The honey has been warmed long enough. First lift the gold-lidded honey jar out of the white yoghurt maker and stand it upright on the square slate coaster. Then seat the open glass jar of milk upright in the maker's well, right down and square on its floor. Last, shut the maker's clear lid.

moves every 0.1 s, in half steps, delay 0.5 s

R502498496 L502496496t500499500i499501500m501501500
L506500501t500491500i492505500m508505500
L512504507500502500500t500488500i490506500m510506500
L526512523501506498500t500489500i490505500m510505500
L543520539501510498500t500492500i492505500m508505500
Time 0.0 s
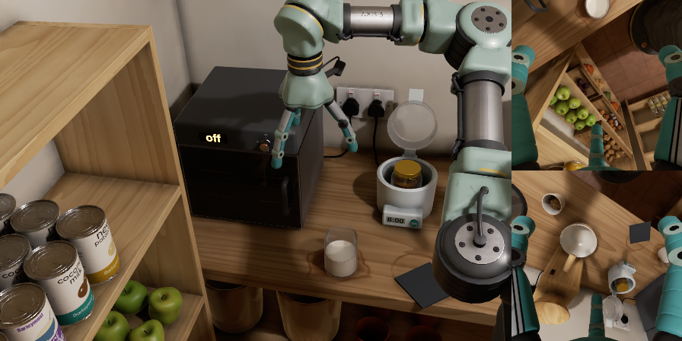C536 R631646453500600499404500528142t500418647i571541647m429541647e689575415 L509648475500600500596500472142t500582647i571459647m429459647e577599466

L561530560502514496500t500494500i496502500m504502500
L576538573502518496500t500497500i500500499m500500499
L584544584503520495500t500499501i490506501m510506501
L587546586503522495500t500502500i498501500m502501500
L588548589503522495500t500496500i492504501m508504501
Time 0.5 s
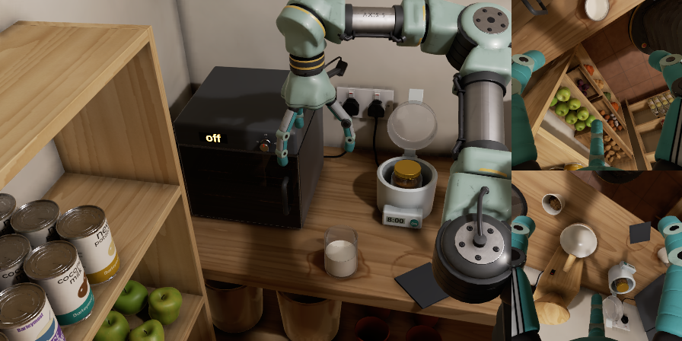C536 R631646453500600499404500528142t500418647i571541647m429541647e689575415 L511649477500600500596500471125t500570647i561465647m439465647e579600466

L588546589503522495500t500499499i503498499m497498499
L588546589504520493500
L588548589504520493500
L588548589504522493500m498499500
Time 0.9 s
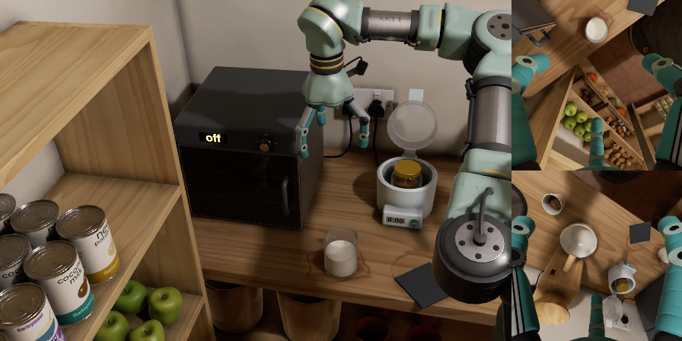C536 R632646453500600499404500528142t500418647i571541647m429541647e689575415 L522655489502600500592498462113t500565647i556468647m444468647e586603465

L588548589503522495500
L589548587503522495500
L589548587503520495500
L586554585504520493500
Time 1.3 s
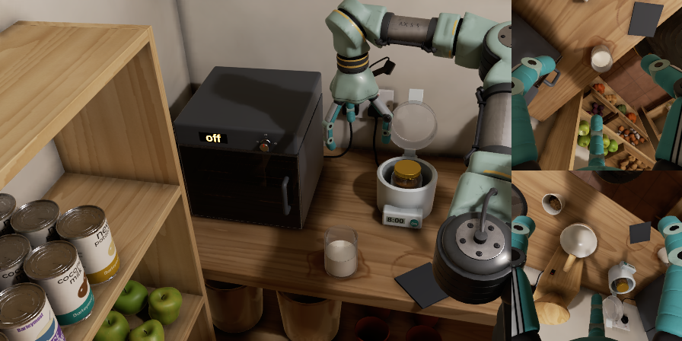C536 R632646453500600499404500528142t500418647i571541647m429541647e689574415 L537664505505600501587496450109t500564647i553469647m447469647e592608465

L580562582504520493500
L572578573504520493500
L563592564503518495500
L548598546502512496500
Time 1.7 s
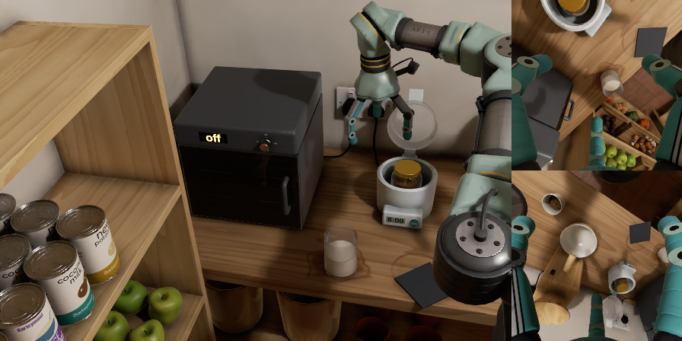C536 R632646453500600499404500528142t500418647i571541647m429541647e689574415 L552672520509600501580493440112t500564647i555468646m445468647e593614466

L534596530
L517580514
L509558505
L501532498
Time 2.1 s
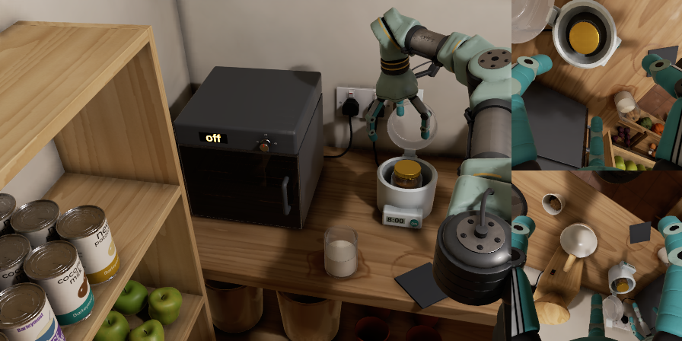C536 R632646453500600499404500528142t500418647i571541647m429541647e689574414 L566683535512599500571491431112t500564647i555468646m445468647e588622470

L501514494
hold
L501498494
hold
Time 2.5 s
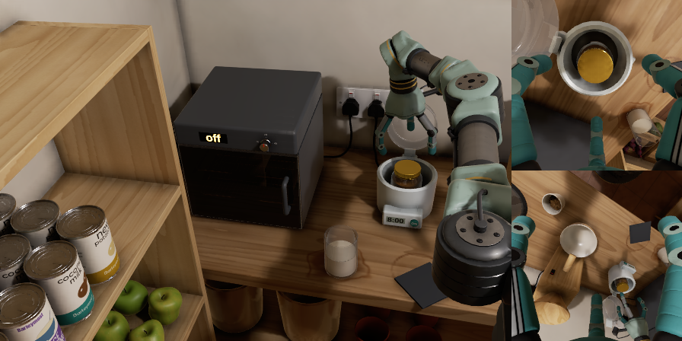C536 R631646453500600499404500528142t500418647i571541647m429541647e689574414 L573700542514599500567490427112t500564647i555468646m445468647e582634474

hold
hold
hold
L499494493
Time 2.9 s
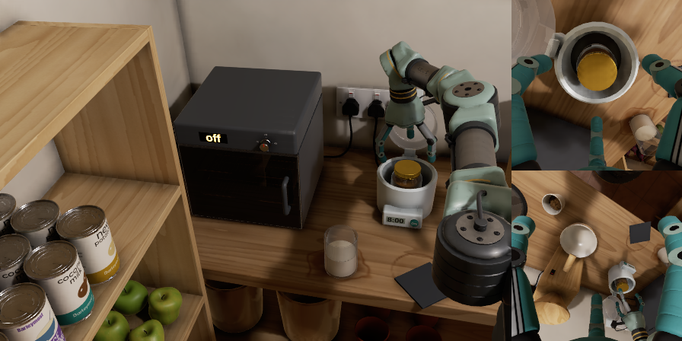C536 R632646453500600499404500528142t500418647i571541647m429541647e689574414 L573705543514599500567491427112t500564647i555468646m445468647e582638474

L500492491
hold
L502494492
hold
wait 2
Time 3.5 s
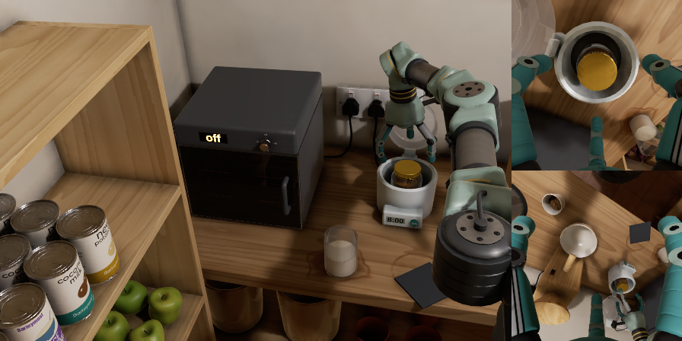C536 R632646453500600499404500528142t500418647i571541647m429541647e689574414 L573704543514599500568491427112t500564647i555468646m445468647e582638474

L501504494t500490500i492505500m507504500
L501514494t500486500i489507500m510506500
L500532496i489506500m510506500
L500546496i489506500m510506500
L498556495501502498500t500498500i489506500m510506500
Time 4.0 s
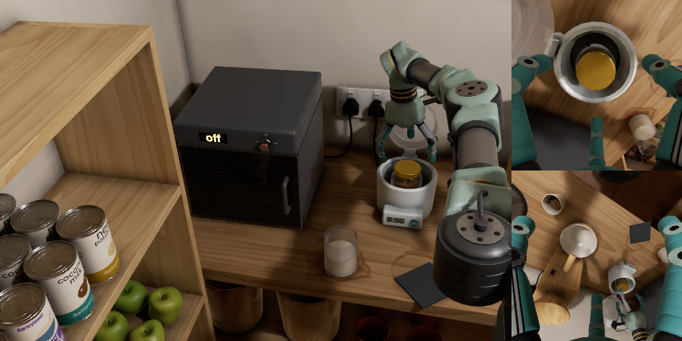C536 R632646453500600499404500528142t500418647i571541647m429541647e689574414 L573704542514599500568491427112t500564647i555468646m445468647e583637473

L498558495t500497500i490506500m510506500
L498546495t500494500i490506500m510506500
L500530496502500501500t500489500i496503500m509505500
L503514495t500488500i501500500m505503500
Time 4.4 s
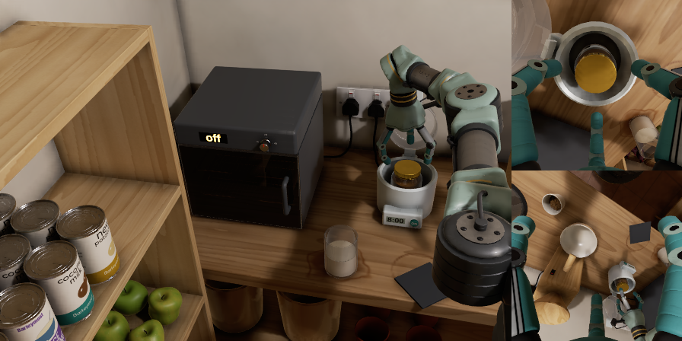C536 R632646453500600499404500528142t500418647i571541647m429541647e689574414 L573707542514599500568491427088t500551647i544474646m454474647e583639473

Lt500495500i499501500m501501500
Lt500496499i489506497m510506497
Lt500487496i476514491m522513491
Lt500478492i467519484m532519483
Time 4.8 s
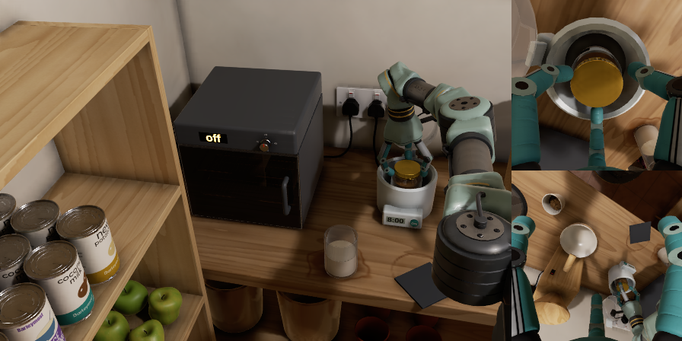C536 R632646453500600499404500528142t500418647i571541647m429541647e689574414 L573717542515599500567490426067t500546647i533481647m466480647e581645474

Li468518485m531517484
Li469517486m531516485
hold
hold
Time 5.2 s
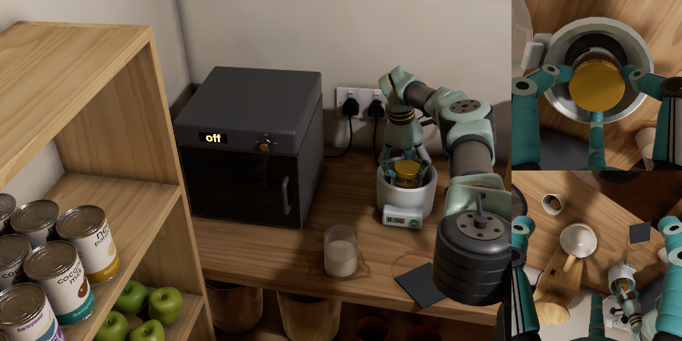C536 R632646453500600499404500528142t500418647i571541647m429541647e689574414 L573718542514599501567491426060t500540647i533481646m469482647e581647474

hold
hold
L503494495
hold
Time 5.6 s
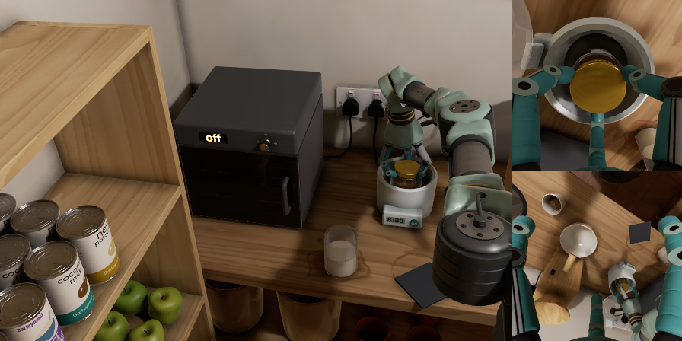C536 R631646453500600499404500528142t500418647i571541647m429541647e689574414 L573719542514599501567491426057t500539646i531482646m470483646e581647474

hold
Le485494506
hold
Le479480509
Le480480507
Le477478508
Le478482506
Le471482507
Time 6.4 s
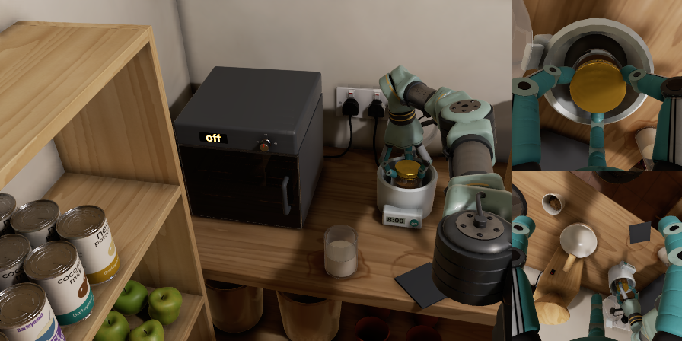C536 R632646453500600499404500528142t500418647i571541647m429541647e689574414 L573719542514599501567491426057t500539646i531482646m470483646e581646474

Re500506504 Li470518486m530515486e471484507
Re499506506 Le471484507
R505496491 L501486494
R509498484 L503476495
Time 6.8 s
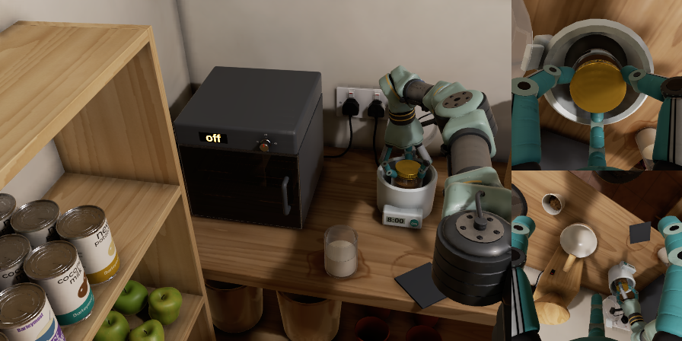C536 R631646453500600499404500528142t500418647i571541647m429541647e689574414 L573719542514599501567491426057t500539646i531482646m470483646e580642474

R517498468 L503452495
R526498453 L501426494
R532496440 L503394490e499438497
R535498432 L501378485e499426493
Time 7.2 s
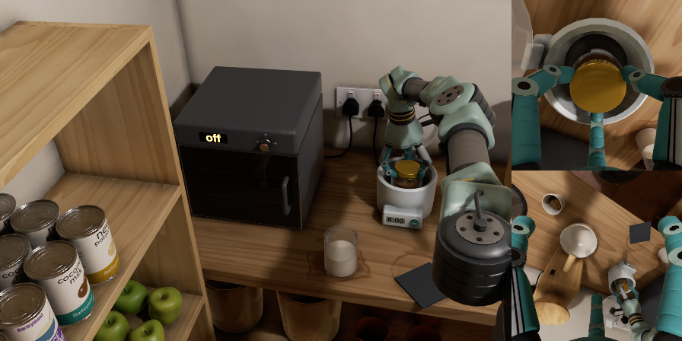C536 R631646453500600499404500528142t500418647i571541647m429541647e689574414 L573719542514599501567491426057t500539646i531482646m470483646e578639475

R535498432 L501378464e519408481
R533498436 L498394440e540402467
R528498449 L498428408e563402455
R521498461 L498464383e574416447
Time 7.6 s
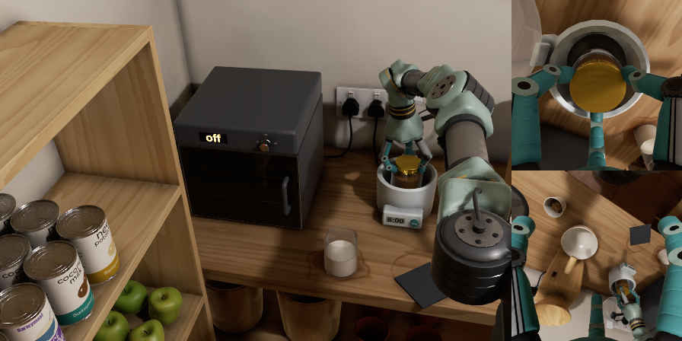C536 R633646450500600499404500528142t500418647i571541647m429541647e692574412 L573713543514599501567491426057t500539646i532482646m470483646e577632475

R512498477 L495494367e575434445
R505498487 L493508362e570450447
L493514362e559460450
L493514362i468517485e553466453
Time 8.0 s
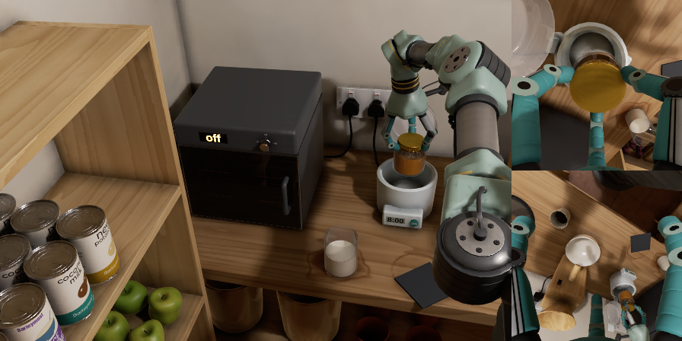C536 R639646439500600500404500528142t500418647i571541647m429541647e700573406 L573694538514599501567491426057t500539646i532482646m470483646e581616471

L493518362e546474457
L494522365e533474464
L494534369e516478475
L494548376e509490487
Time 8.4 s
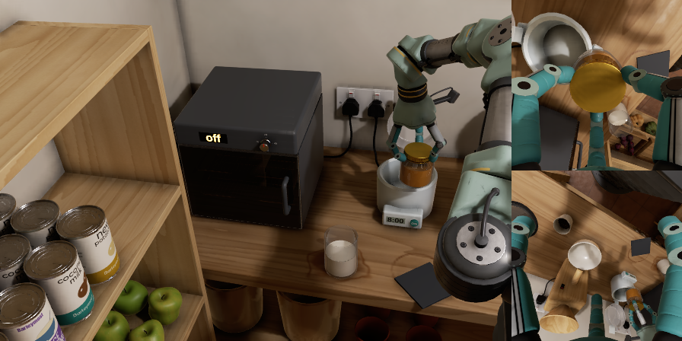C536 R642646434500600500404500528142t500418647i571541647m429541647e703572403 L572691518514599502567491426057t500539646i532482646m470483646e594602461

L495564392e507516504
L497576414e506538519
L496582441e502556530
L498584462e499564536
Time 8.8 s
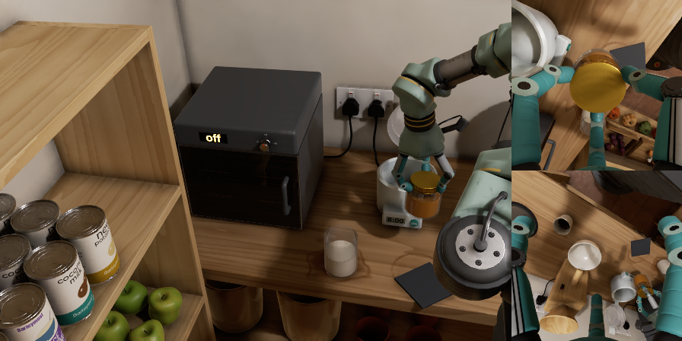C536 R642646434500600499404500528142t500418647i571541647m429541647e703572403 L571695496515599502567492426057t500539646i532482646m470483646e603596453

L498568478e497558530
L498550487e497544523
L498524492
L498508495
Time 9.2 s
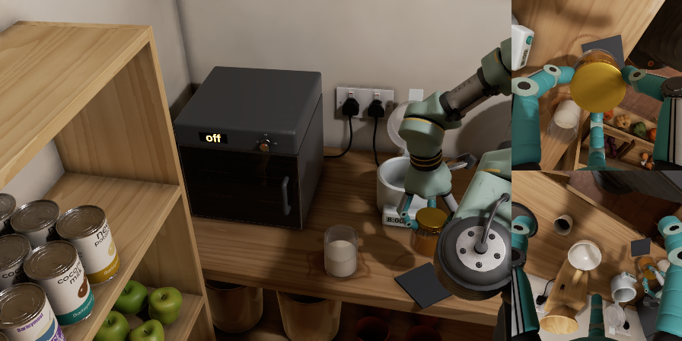C536 R642646434500600499404500528142t500418647i571541647m429541647e703572403 L571706478514599502567492426057t500539646i532482646m470483646e605597452

L499498497500500500500
hold
hold
hold
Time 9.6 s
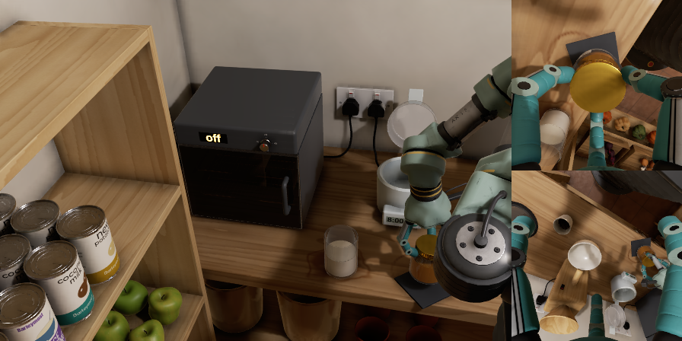C536 R642646435500600499404500528142t500418647i571541647m429541647e703572403 L571719473514599501567491426057t500539646i532482646m470483646e604606457

hold
hold
R498496495 L498496499
hold
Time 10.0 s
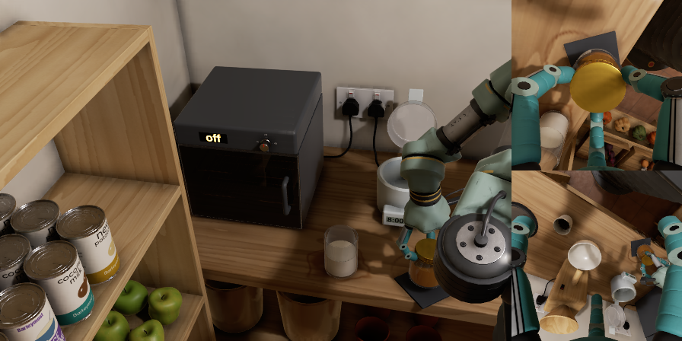C536 R642646434500600499404500528142t500418647i571541647m429541647e703572403 L570721473514599501567491426057t500539646i532482646m470483646e604608458

hold
R500496496
hold
hold
hold
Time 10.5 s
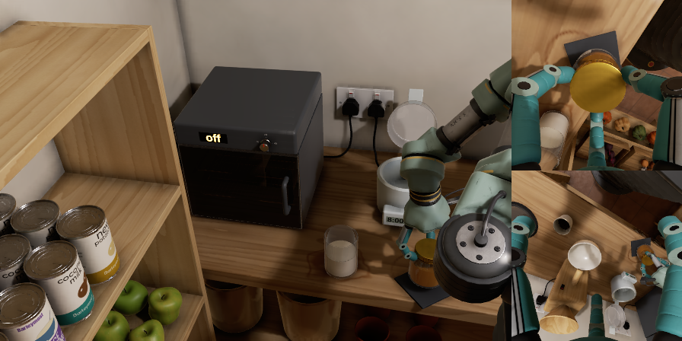C536 R642646434500600499404500528142t500418647i571541647m429541647e703572403 L570721473514599501567491426057t500539646i532482646m470483646e604608458

L499504497
L499512497
L499522497
L499526497
L499522497
L499516497
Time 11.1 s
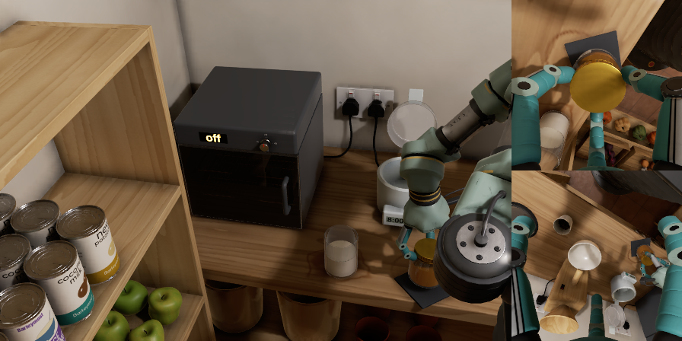C536 R642646434500600499404500528142t500418647i571541647m429541647e703572403 L570721473514599501567491426057t500539646i532482646m470483646e604608458

L499508497
hold
hold
hold
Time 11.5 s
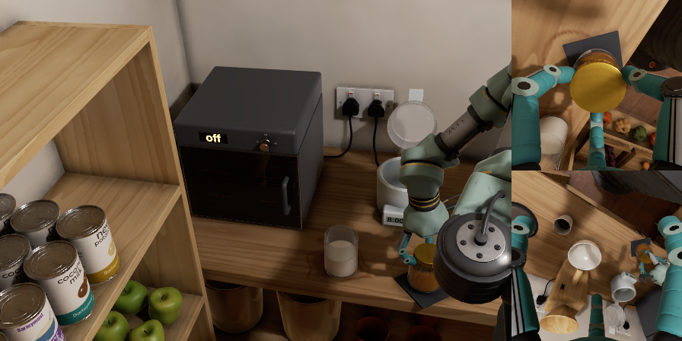C536 R642646434500600499404500528142t500418647i571541647m429541647e703572403 L570725473514599501567491426057t500539646i532482646m470483646e604611460

hold
Lt500484495i475513490m523511491
L501496498t500494499i491505498m508504498
L501494498t500501500i501500500m499500500
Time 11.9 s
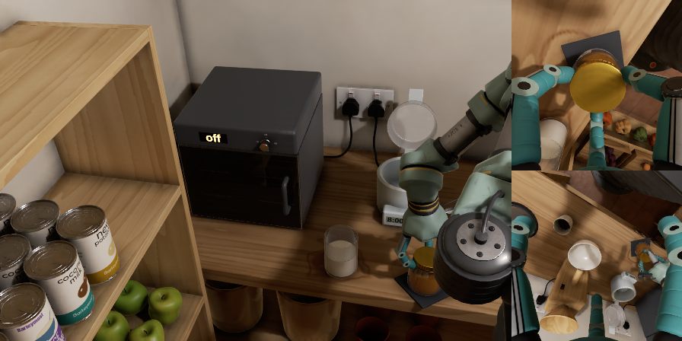C536 R642646434500600499404500528142t500418647i571541647m429541647e703572403 L570727473514599501567491426057t500539646i531482646m470483646e603613461

L499488497t500502500i502499500m499499500
L499478497t500503500i502499500m498499500
L499462497t500504500i503498500m498498500
L499438497t500512500i511494500m488493500
L494418499t500519500i518490500m478487499
L472406510501500503500t500523500i522487500m474485499
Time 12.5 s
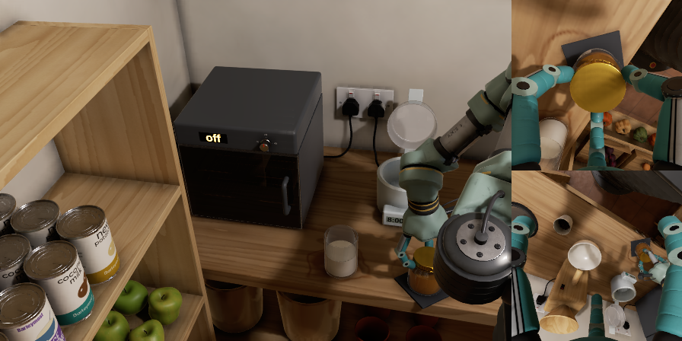C536 R642646434500600499404500528142t500418647i571541647m429541647e703572403 L570727473514599501567491426061t500541646i533481646m468482646e603613460

L444408520500500504500t500518501i518490500m482490500
L415434531501500507500i511494500m492495500
L391464541502500508500t500504500
L379488546504500509500e425510546
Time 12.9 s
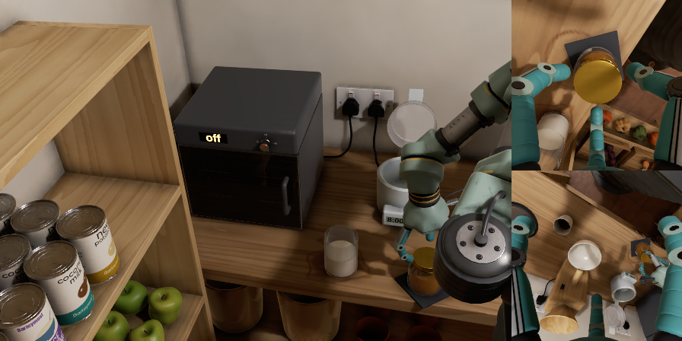C536 R642646434500600499404500528142t500418647i571541647m429541647e703572403 L570720473514599501567491426078t500549646i540477646m460477646e604609459

L374498548504498509500t500499500e419520549
L375502546506498510500e418524546
L379504543503500511500e420530543
L390510538504500509500e429534539
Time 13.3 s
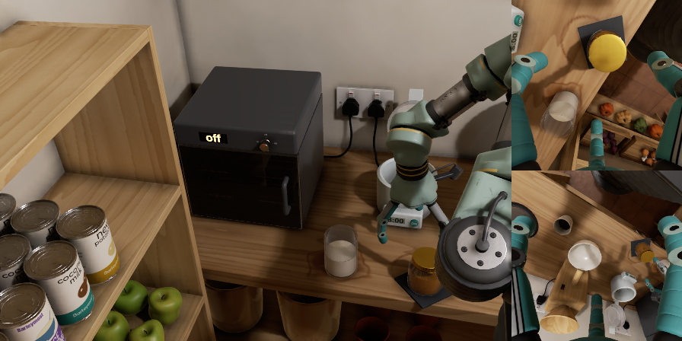C536 R642646434500600500404500528142t500418647i571541647m429541647e703572403 L561706477511599502567493426125t500571647i560466647m439464646e600598456

L410518531504500509500e443540533
L439524519504500509500e464538524
L466524511
L487516502
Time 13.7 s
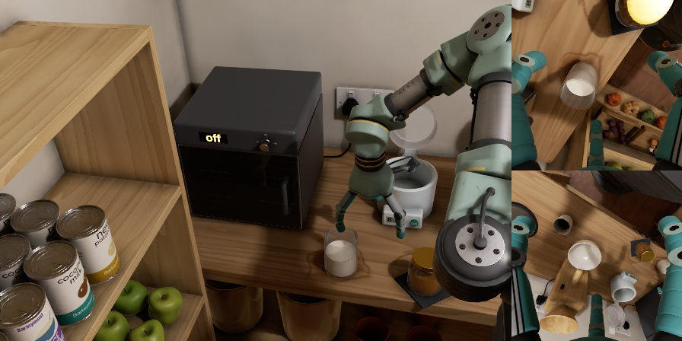C536 R642646434500600499404500528142t500418647i571541647m429541647e703572403 L540706486507600504568499427125t500570647i561465647m439464646e587600463

R502498496 L498506499
hold
hold
hold
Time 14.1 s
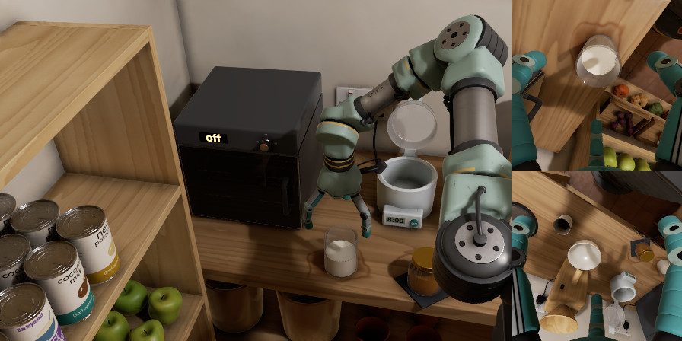C536 R642646434500600499404500528142t500418647i571541647m429541647e703572403 L525710491502600506568503426125t500570647i561465647m439464646e576606469

hold
L502506496t500492500i493504500m508505500
L505516496t500488500i490505500m511507500
L507534495502500501500i490505500m511507500
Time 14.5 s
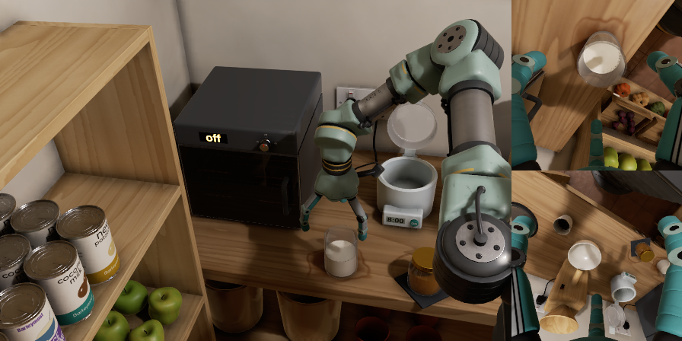C536 R642646434500600499404500528142t500418647i571541647m429541647e703572403 L524711491501600506568504427125t500570647i561465647m439464646e575608470

L508550493t500494500i490506500m511507500
L508562493t500496500i490506500m511506500
L507564492t500496500i490506500m511506500
L503550495t500494500i490506500m511506500
L502536496t500492500i490506500m504503500e500538509
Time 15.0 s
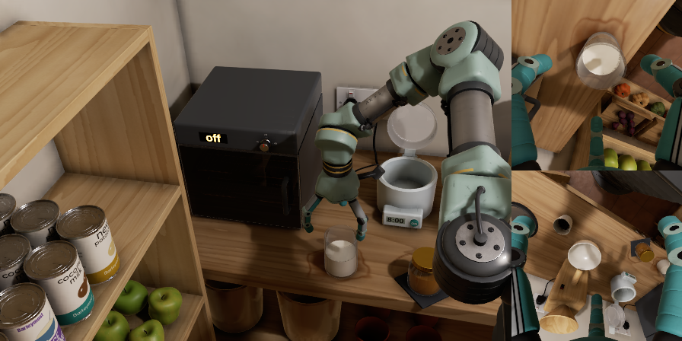C536 R642646434500600499404500528142t500418647i571541647m429541647e703572403 L524713491501600506568504426107t500561647i554469647m447469646e575609470

Lt500491500i496502500m504503500e504524505
L502506496501500498500t500490500i501499500m503502500
Lt500499499i496502499m504502499
L500498496t500491498i483510495m516509496
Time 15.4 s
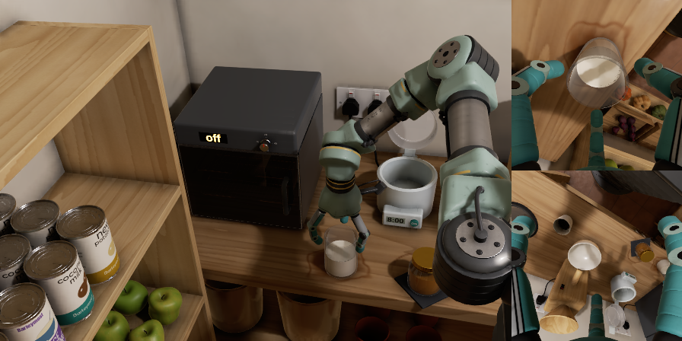C536 R642646434500600499404500528142t500418647i571541647m429541647e703572403 L526724491500600506568505426084t500555647i542476647m460477646e575616472

Lt500481495i470517489m527516490
Lt500476494i466519486m532518487
Li467517487
hold
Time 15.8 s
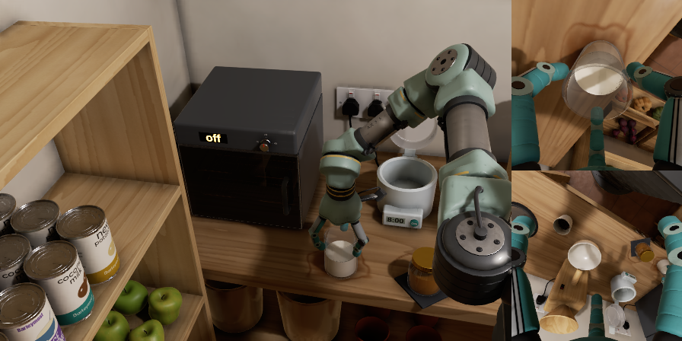C536 R642646434500600499404500528142t500418647i571541647m429541647e703572403 L526727491501600507568505427073t500546647i539477647m463479646e575620474

L500494496
L500486496
L499470497
L501450498
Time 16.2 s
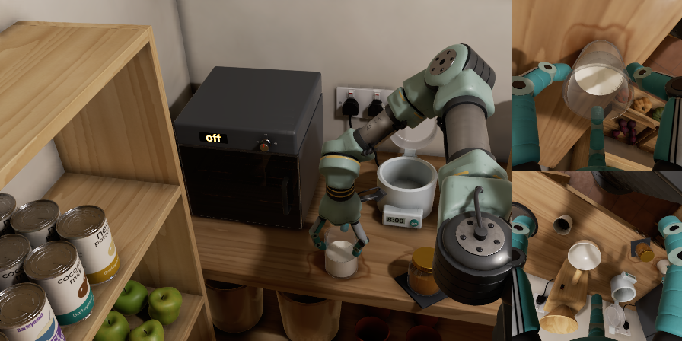C536 R642646434500600499404500528142t500418647i571541647m429541647e703572403 L526727491501600507568504427069t500545646i537480646m465480646e574620474

L503428499
L508404502
L513390509
L523384521
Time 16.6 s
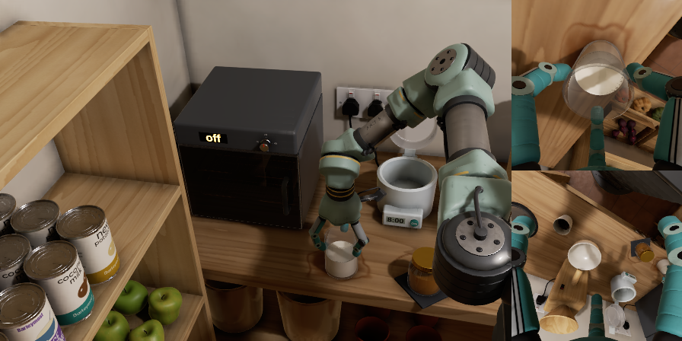C536 R642646434500600499404500528142t500418647i571541647m429541647e703572403 L526727490501600507568504427069t500545646i536480646m465481646e574620474

L535392535
L550406550
L563424564
L572446573
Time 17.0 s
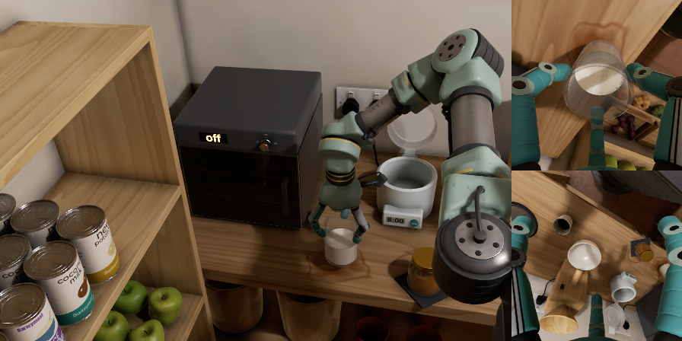C536 R642646434500600499404500528142t500418647i571541647m429541647e703572403 L526715491501600507568505427069t500545646i536480646m465481646e576613471

L577464581
L579480584
L580488587e518528505
L582494588e510534510
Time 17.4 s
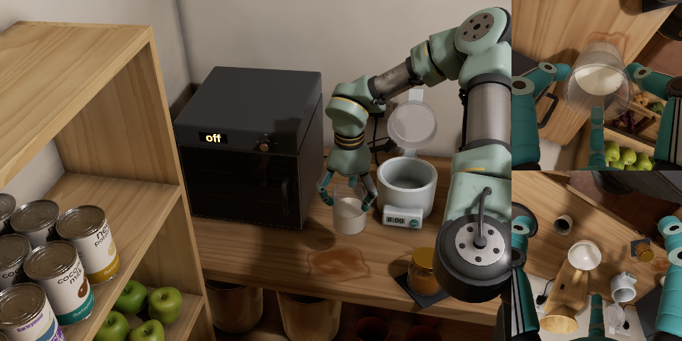C536 R642646434500600499404500528142t500418647i571541647m429541647e703572403 L532698498501600507568504427069t500545646i536480646m465481646e583602466

L581496585e504538514
L581494585i467515488e499544518
L579496584e491548520
L579496581e482552524
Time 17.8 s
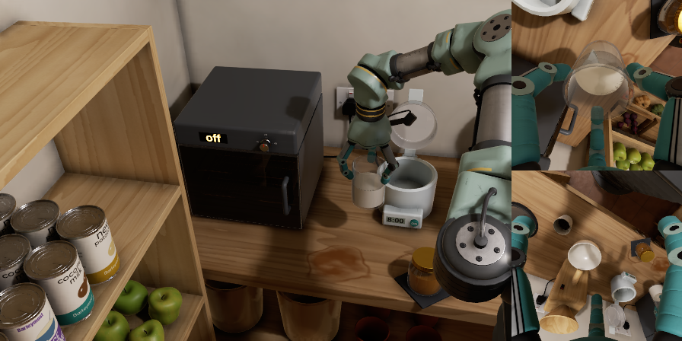C536 R642646434500600499404500528142t500418647i571541647m429541647e703572403 L545693512500600506568504427069t500545646i536480646m465481646e589602463

L570502572e474556527
L558506561503498499500e474560527
L542512544e479558523
L523516524e486550517
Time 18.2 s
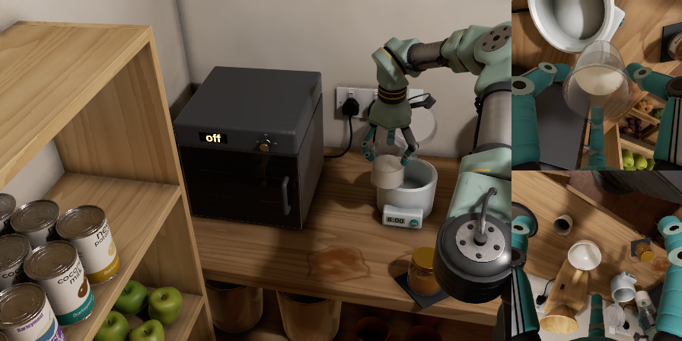C536 R642646434500600499404500528142t500418647i571541647m429541647e703572403 L559693527500600506568504427069t500545646i536480646m465481646e591608465

L511512508
L504506500
hold
hold
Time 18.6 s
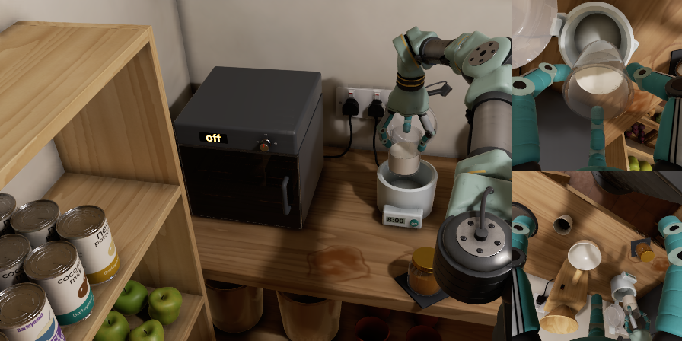C536 R642646434500600499404500528142t500418647i571541647m429541647e703572403 L570694540500600506568504427069t500545646i536480646m465481646e588616469

hold
hold
hold
L499494493
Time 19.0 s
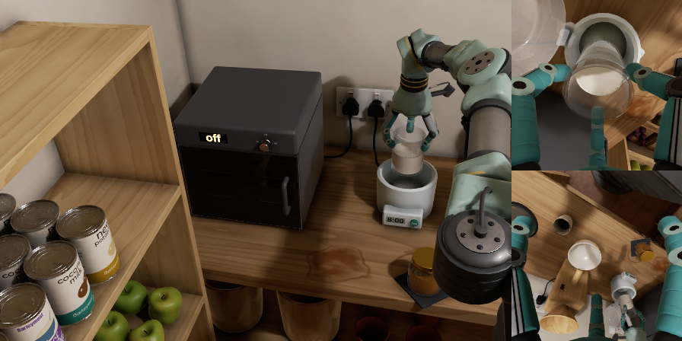C536 R642646434500600499404500528142t500418647i571541647m429541647e703572403 L572697543500600507568505427069t500545646i536480646m465481646e587621470

hold
hold
hold
hold
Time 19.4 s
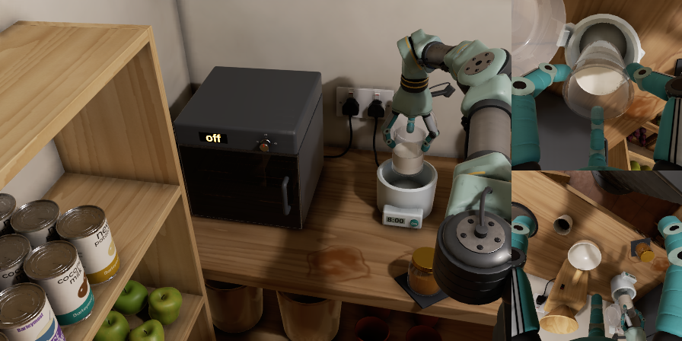C536 R642646434500600499404500528142t500418647i571541647m429541647e703572403 L572697543500600507568505427069t500545646i536480646m465481646e587622470

L501504494i468516488m533516486
L501516494500502500500
L501538494
L499558493
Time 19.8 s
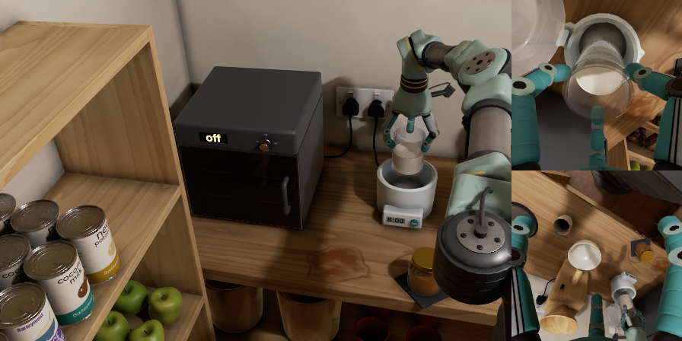C536 R642646434500600499404500528142t500418647i571541647m429541647e703572403 L572697542501600507568505427069t500545646i536480646m465481646e588621470

L499572493
L499576493
L500564496
L500548496
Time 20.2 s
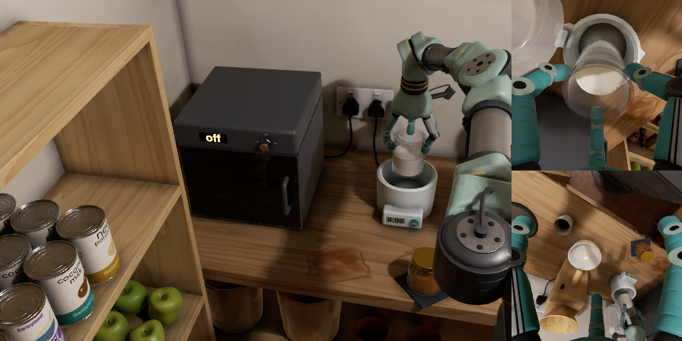C536 R642646434500600499404500528142t500418647i571541647m429541647e703572403 L572699542501600507568505427069t500545646i536480646m465481646e588622470

L500532496
L501518494
L500508496
L500500496
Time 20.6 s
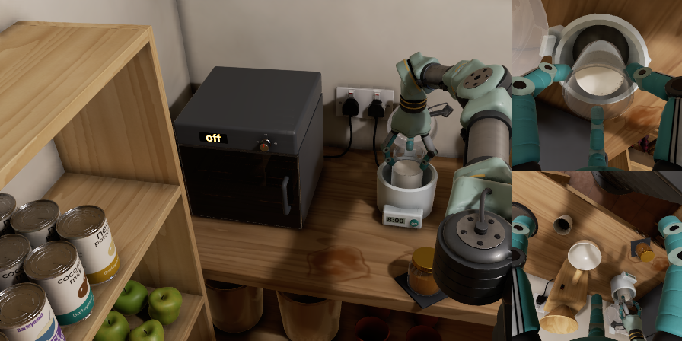C536 R642646434500600499404500528142t500418647i571541647m429541647e703572403 L573711542501600507568505427069t500545646i536480646m465480646e588630471

hold
hold
Lt500483496i475512492m525513491
L498496495t500494499i491504498m509505498
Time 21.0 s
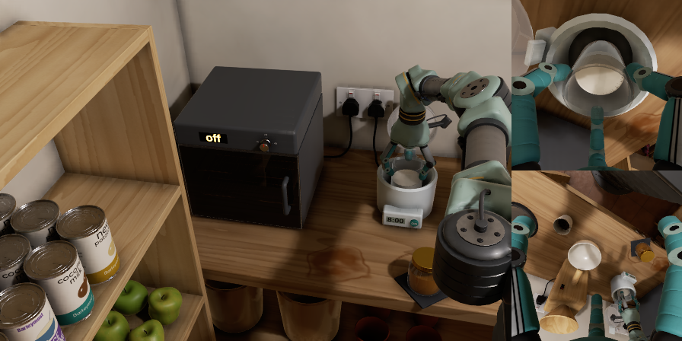C536 R642646434500600499404500528142t500418647i571541647m429541647e703572403 L573717542501600507568505427069t500545646i536480646m465480646e588635472

L498494495t500501500i501500500m499500500
L500488496t500502500i501499500m498499500
L500476496t500503500i502499500m498499500
L500458496t500504500i503498500m497498500
